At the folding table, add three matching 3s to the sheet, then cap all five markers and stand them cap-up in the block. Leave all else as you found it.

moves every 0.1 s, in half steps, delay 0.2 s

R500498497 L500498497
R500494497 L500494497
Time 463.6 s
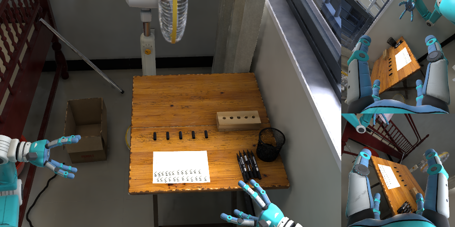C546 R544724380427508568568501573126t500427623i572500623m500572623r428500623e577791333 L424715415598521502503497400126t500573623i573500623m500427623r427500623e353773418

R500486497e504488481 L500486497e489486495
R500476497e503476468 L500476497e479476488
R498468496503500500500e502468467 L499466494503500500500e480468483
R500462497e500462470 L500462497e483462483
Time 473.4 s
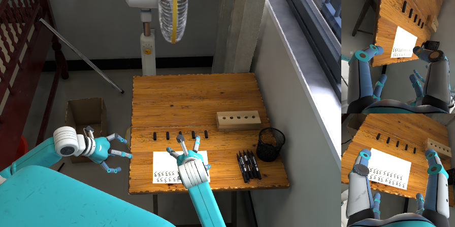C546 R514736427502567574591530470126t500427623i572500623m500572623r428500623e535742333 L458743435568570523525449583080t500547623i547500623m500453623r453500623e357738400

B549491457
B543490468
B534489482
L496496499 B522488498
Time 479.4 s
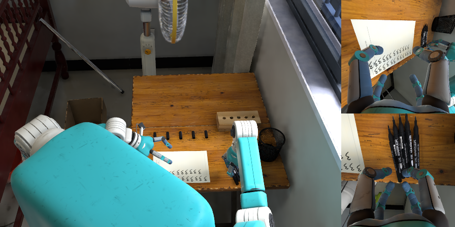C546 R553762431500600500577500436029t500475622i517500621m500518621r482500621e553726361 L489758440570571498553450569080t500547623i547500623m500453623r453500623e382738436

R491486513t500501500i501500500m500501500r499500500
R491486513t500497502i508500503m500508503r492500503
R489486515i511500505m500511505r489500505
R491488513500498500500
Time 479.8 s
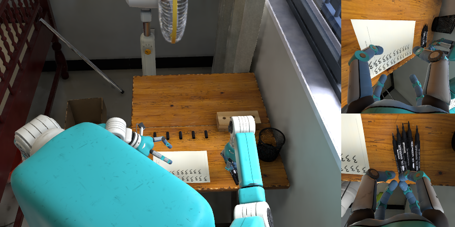C546 R551760434500600500577500436018t500482621i513500619m500513619r487500619e552724364 L489758440570571498553450569080t500547623i547500623m500453623r453500623e382738436

R491488513
R488486513
R488486513
R491488513
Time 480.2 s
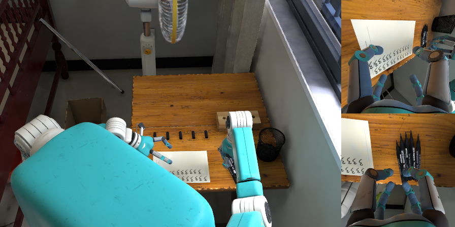C546 R549758437500600500578500437030t500478623i521500623m500521623r479500623e551721367 L489758440570571498553450569080t500547623i547500623m500453623r453500623e382738436

R491488513
R489488512
R492488511
R493490510
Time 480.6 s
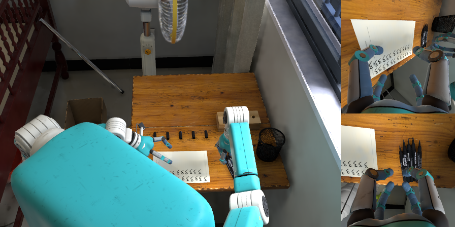C546 R547755440500600500578500437030t500478623i521500623m500521623r479500623e549719370 L489758440570571498553450569080t500547623i547500623m500453623r453500623e382738436

hold
R497496500
hold
hold
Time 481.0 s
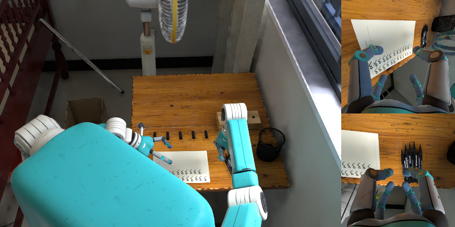C546 R546754442500600500578500437030t500478623i521500623m500521623r479500623e548717372 L489758440570571498553450569080t500547623i547500623m500453623r453500623e382738436

R507518490500488500500
R514540481500476500500e518520476
R515550476500476500500e518524471
R512548479500480500500
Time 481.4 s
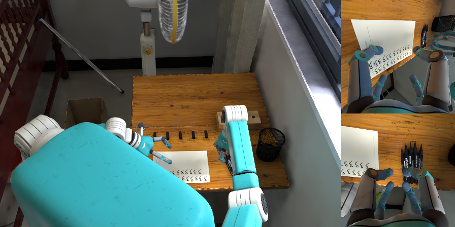C546 R547757441500600500581500442030t500478623i521500623m500521623r479500623e549718371 L489758440570571498553450569080t500547623i547500623m500453623r453500623e382738436

R507540487500488500500
R502532494
R492518497500498500500
R484504495
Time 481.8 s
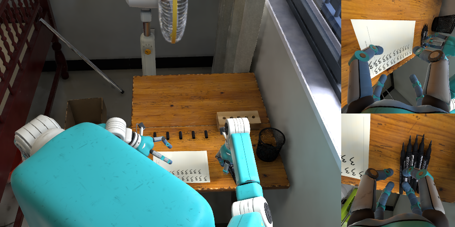C546 R549767437500600499588500452030t500478623i521500623m500521623r479500623e551722366 L489758440570571498553450569080t500547623i547500623m500453623r453500623e382739436

R480498493
R482494494
R496492499
R510490503
